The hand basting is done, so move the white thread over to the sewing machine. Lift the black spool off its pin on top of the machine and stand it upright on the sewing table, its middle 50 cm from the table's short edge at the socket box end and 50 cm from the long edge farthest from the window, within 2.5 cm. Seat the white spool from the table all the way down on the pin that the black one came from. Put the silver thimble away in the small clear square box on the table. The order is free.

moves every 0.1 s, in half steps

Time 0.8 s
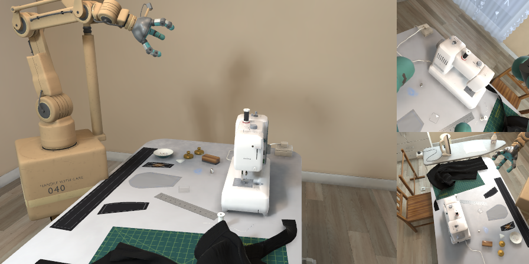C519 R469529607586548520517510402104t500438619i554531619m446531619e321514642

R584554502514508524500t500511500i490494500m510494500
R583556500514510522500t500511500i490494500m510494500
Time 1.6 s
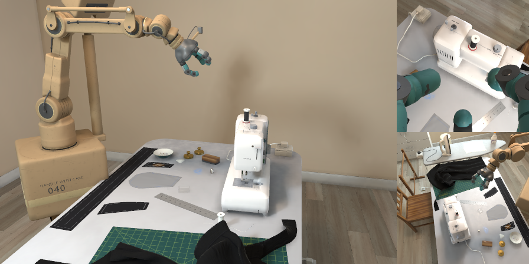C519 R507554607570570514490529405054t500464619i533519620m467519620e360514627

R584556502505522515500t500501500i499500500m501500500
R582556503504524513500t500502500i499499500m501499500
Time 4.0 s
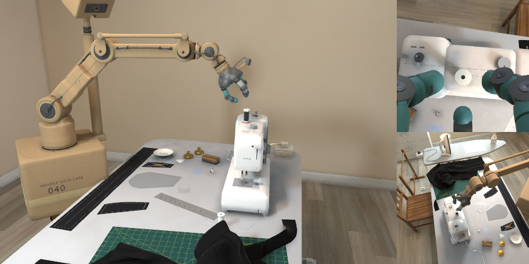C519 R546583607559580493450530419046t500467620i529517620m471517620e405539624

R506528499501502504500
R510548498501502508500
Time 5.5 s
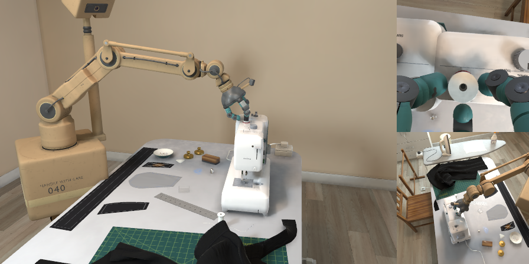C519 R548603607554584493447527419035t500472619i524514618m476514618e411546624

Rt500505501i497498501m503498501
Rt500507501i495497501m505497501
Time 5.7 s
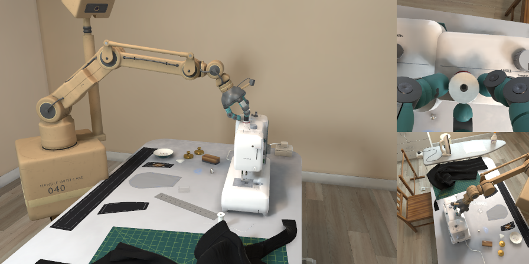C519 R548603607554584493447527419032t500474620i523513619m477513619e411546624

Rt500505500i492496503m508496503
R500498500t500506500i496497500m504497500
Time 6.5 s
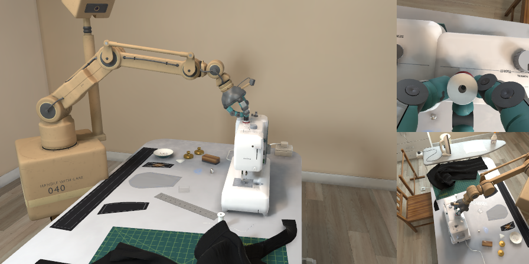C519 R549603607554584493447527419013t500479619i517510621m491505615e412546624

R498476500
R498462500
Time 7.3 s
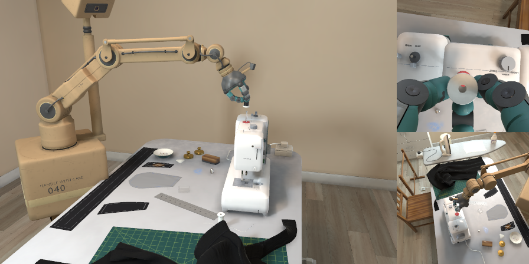C519 R548587607554584493447527419013t500480619i518510621m491505615e411545624

hold
hold
hold
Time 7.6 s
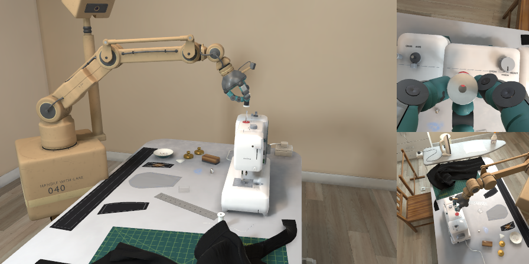C519 R549587607554584493447527419013t500480619i518510621m491505615e411545624

R487490504
R471482509
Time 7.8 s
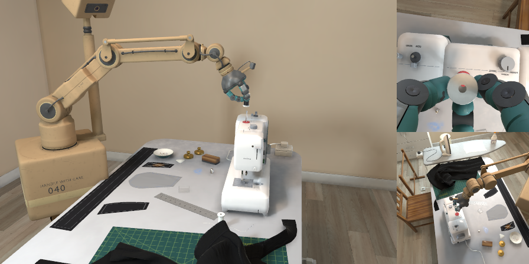C519 R548586607554584493447527419013t500480619i518510621m491505615e410544624

R442484518
R421500525500498500500
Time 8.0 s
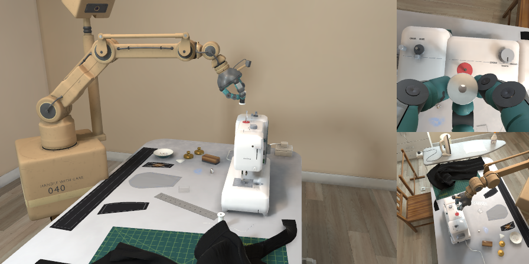C519 R542585609554584493447527419013t500480619i518510621m491505615e404538625

R415528526
R423556525
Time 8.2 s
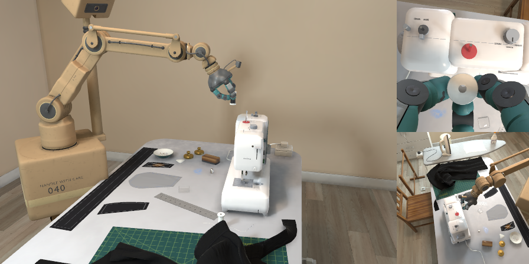C519 R532587612555583493448527419013t500480619i518510621m491505615e395530627

R437576521
R446588517500498502500
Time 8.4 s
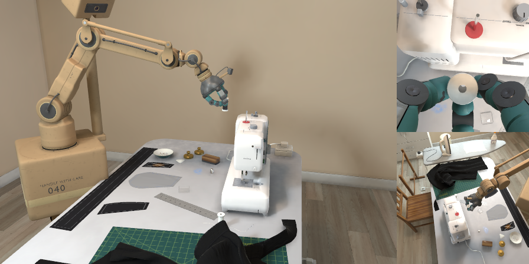C519 R525596615555583493448527419013t500480619i518510621m491505615e390526628

R458596513
R465600510502498500500
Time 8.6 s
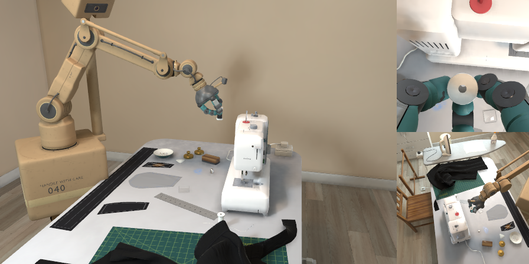C519 R520606616555583494449527418013t500480619i518510621m491505615e389526628

R473600509
R477600508
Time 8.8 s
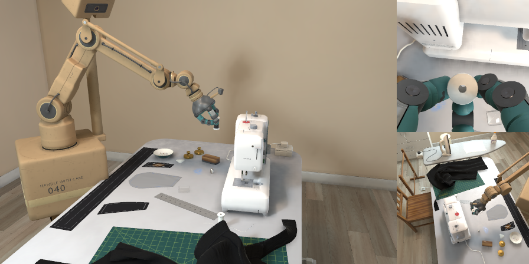C519 R517618617556583495450529418013t500480619i518510621m491505615e391527628

R481602507500498502500
R483604505
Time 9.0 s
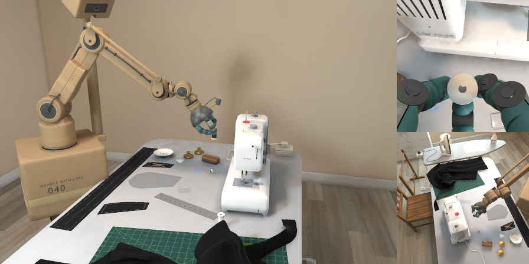C519 R515629618556583495450528418013t500480619i518510621m491505615e396530628

R485604505
R488604504
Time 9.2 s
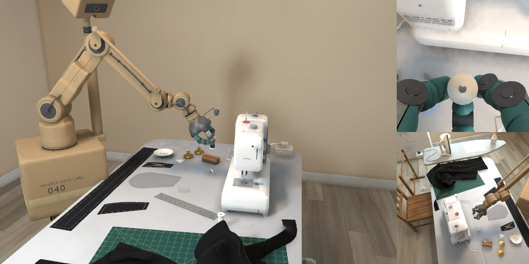C519 R513641619556583495450528418013t500480619i518510621m491505615e401535628

R490604502500498500500
R492602501
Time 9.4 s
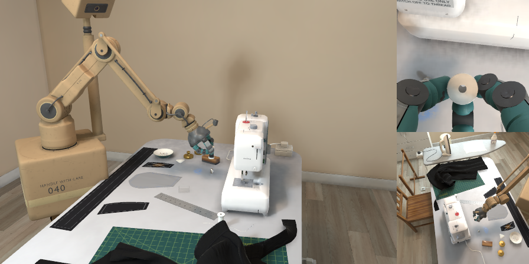C519 R512653619556583495451529418013t500480619i518510621m491505615e407540627

R494598501500498502500
R496588503
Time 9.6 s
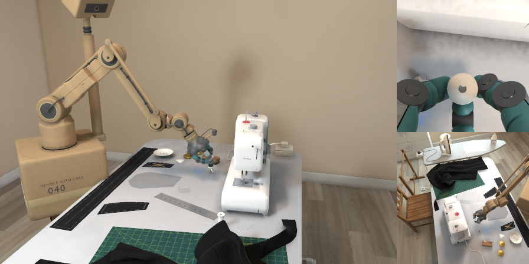C519 R512664619556583496452528417013t500480619i518510621m491505615e413547627

R498566500
R498542500
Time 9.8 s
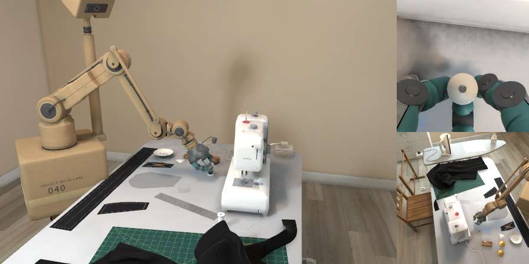C519 R512672619556583496452528417013t500479619i517510621m491505615e417553627

R498518500i492494494
R498504500i492494494
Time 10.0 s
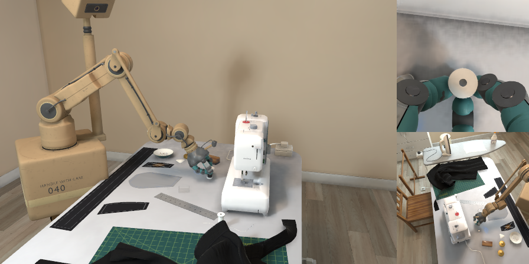C519 R511675619556583496452528417013t500479619i517510620m491505615e418555626

Ri492494494
R500498500i493494494
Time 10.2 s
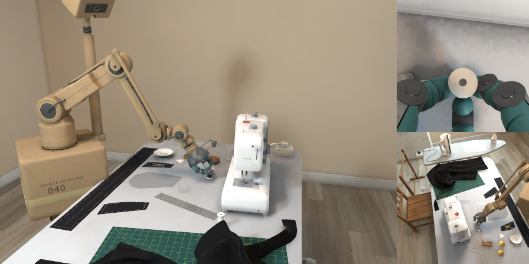C519 R511675619555583496452528417013t500479619i517510620m491505615e418555626

Ri493494494
Ri493494495
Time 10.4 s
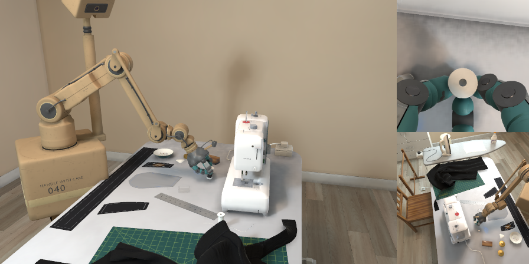C519 R511675619555583496452528417013t500479619i517510620m491505615e418555626

Ri493494495
R500502500499500494500i493494495
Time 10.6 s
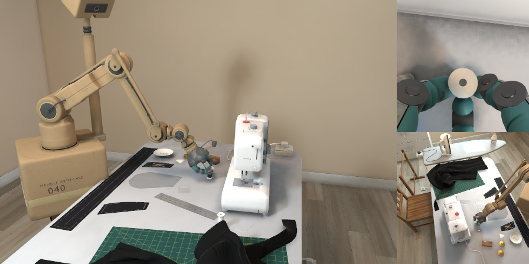C519 R511675619555583496452528417013t500479619i517510620m491505615e418555626

R500508498498500488500i493494495
R500512498498500486500i493494495
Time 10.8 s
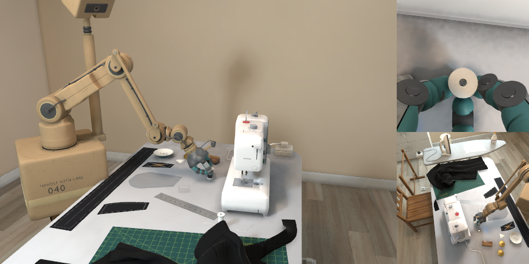C519 R511676619559581495453530417013t500479619i517510620m491505615e418556626

R500512498495500485500i493494495
R498508500496500488500i493494495
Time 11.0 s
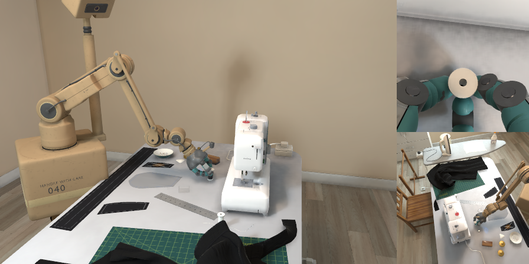C519 R512677619564577494455531416013t500479619i517510620m491505615e420558627

Ri493494495
Rt500503499i497497498
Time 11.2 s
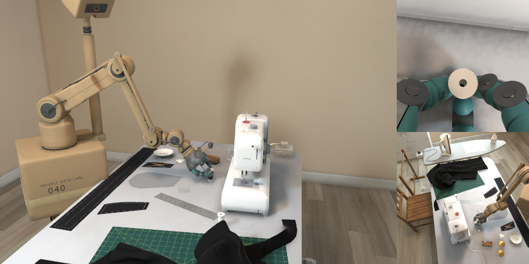C519 R511677619565576494455531416013t500479619i517510620m491505615e420558627

Rt500499500i500500499
Ri501500500m499501500
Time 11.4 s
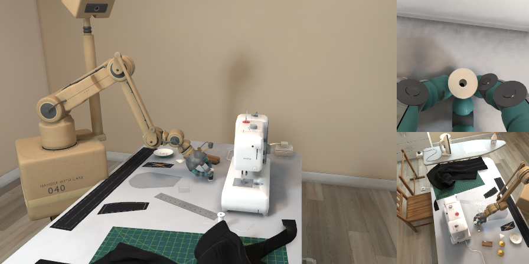C519 R511678619565576494455531416014t500479619i518510620m491505615e420558627

Ri501500499
Rt500499499m498501499
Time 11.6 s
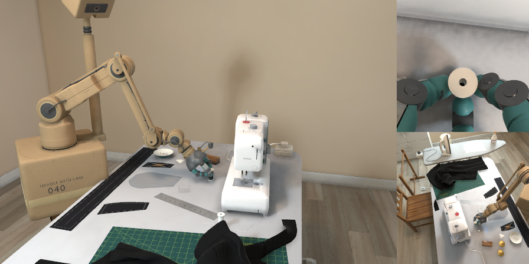C519 R511678619565576494455531416016t500478619i519511620m491505615e420558627

Rt500498500i501501499m497502500
Rt500494500i505503499m493504501
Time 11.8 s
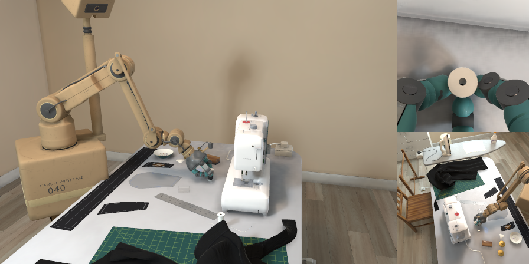C519 R511678619565576494455531416017t500477619i519511620m490506614e420558627

Rt500489500i509505499m487507504
Rt500492500i508504500m487508504
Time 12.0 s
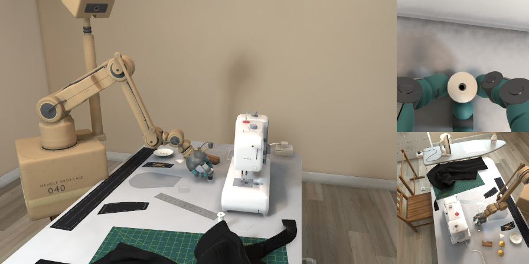C519 R511678619565576494455531416026t500472619i522513619m485508615e420558627

Rt500496501m489507504
Rm492504503
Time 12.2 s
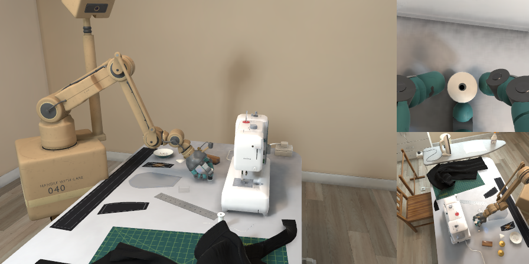C519 R511678619565576494455531416038t500468619i526515619m478513618e420558627

hold
Rm497502501
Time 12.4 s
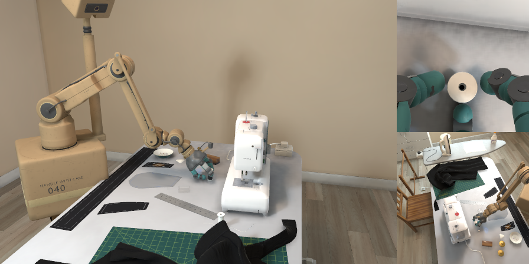C519 R511678619565576494455531416041t500468620i527516619m474515619e420558627

hold
hold
R498486500
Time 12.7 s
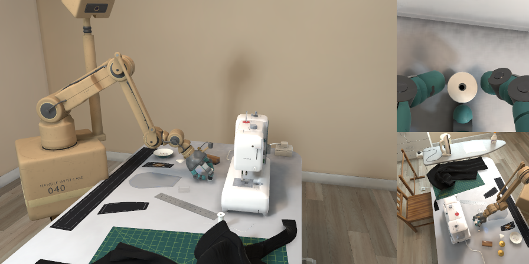C519 R511678619565576494455531416042t500468620i527516619m473515619e420558627

R496470501500498500500t500503499i499499500m501499500
R496458503496494501500t500502499i499500500
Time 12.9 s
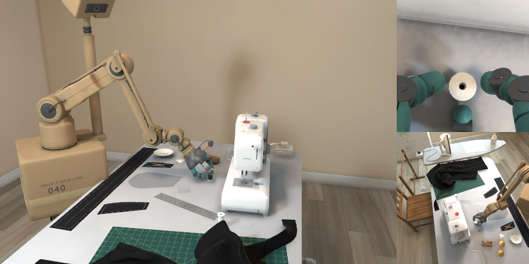C519 R511674619565576494456531416042t500469620i527516619m473515619e418556627

R497456505490488504500t500504498i496498498m504498498
R496464513485482507500t500501500i499500500m501499500
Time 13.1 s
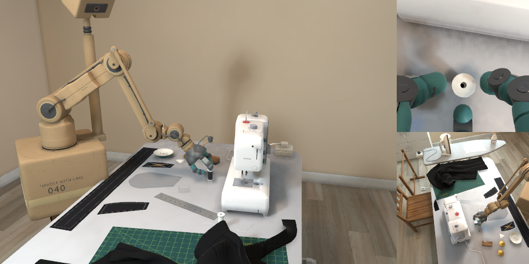C519 R511670620564577494459528413039t500471619i526515619m474515619e416552627

R495474521481478507500t500499500
R496484527479476508500t500501499i498499499m503498499
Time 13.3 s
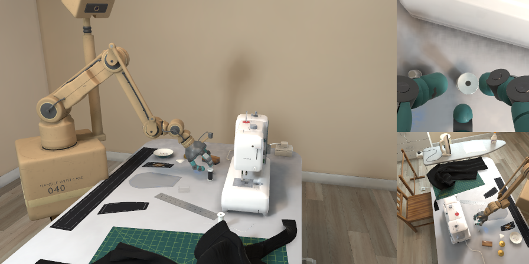C519 R510667622562578494466520408038t500471619i526515619m475514619e414549629

R497488531479474508500t500504498i494497497m506496497
R497492531479474508500t500506498i493496496m508496496
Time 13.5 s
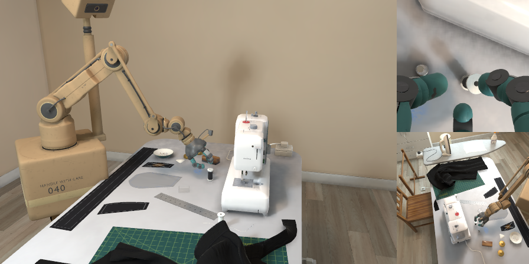C519 R510665625560579493475511404034t500472618i524514618m477513618e413548631

R497496531479476508500
R495498531479476508500t500497502i504502503m496502503
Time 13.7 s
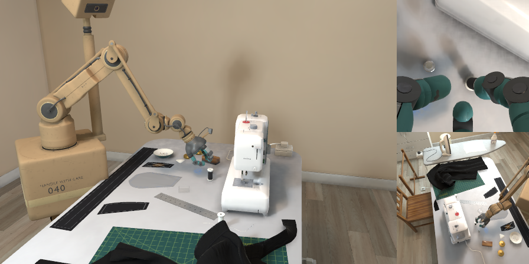C519 R510665628559581493484503401026t500476617i520512616m481511616e413547633

R495500533479476508500t500496502i504502503m496502503
R495502533479476508500t500496502i504502503m494503503
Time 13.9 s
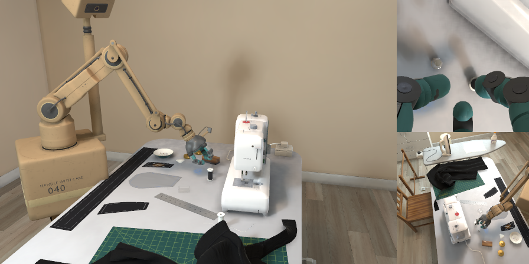C519 R509665632557582491493494400031t500473619i523513618m479512618e413547635

R497506531479476508500
R497510529479474508500
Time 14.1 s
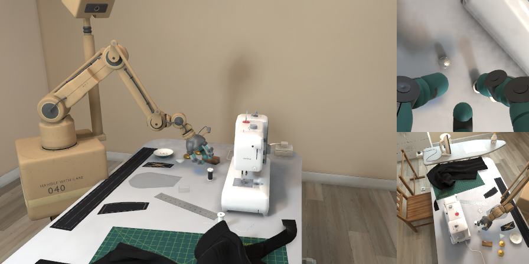C519 R509666636555583490503486401035t500472619i524514619m477514619e413547637

R496512527479476510500
R497512521483480507500
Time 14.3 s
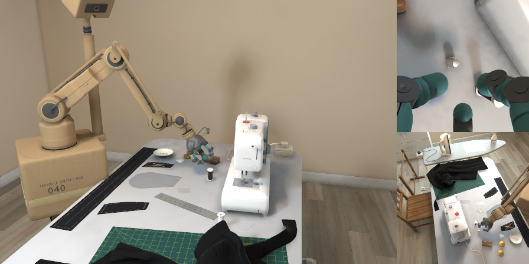C519 R509667639553584488513478403036t500472619i524514619m476514619e413548639

R498512514488486504500
R499508506494492503500
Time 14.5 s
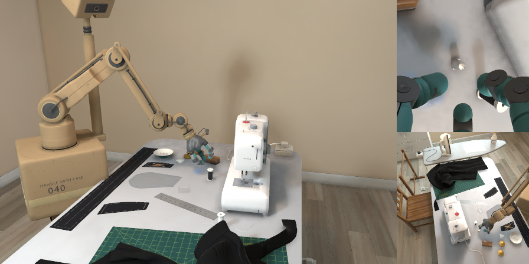C519 R509669640553584487519474405036t500472619i524514619m476514619e414550640

hold
hold
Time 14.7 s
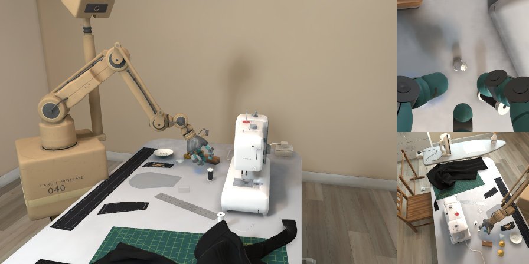C519 R509669641552584487520473406036t500472619i524514619m475514619e414550640

hold
R510504498
